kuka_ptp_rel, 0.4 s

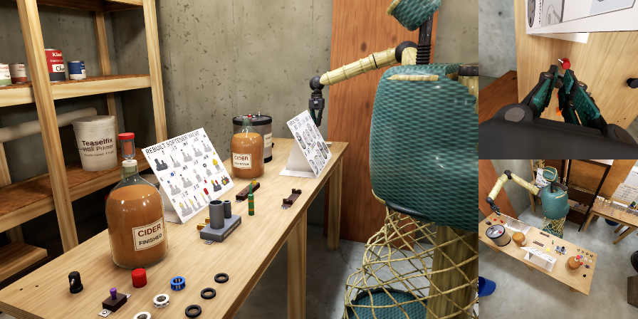R joints 139 56 27 96 -65 -70 -78, 733 -512 175, 0 0 -100, 99 15 0, 13. Torso joints 562. Base. Camera -308 1374 564, 64 -72 -27, -76 -65 -4

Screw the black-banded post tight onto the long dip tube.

PTP_REL {A1 -4.81, A2 -5.57, A3 6.70, A4 -9.74, A5 4.24, A6 -4.62, A7 -18.99}
GRIP(8.7)
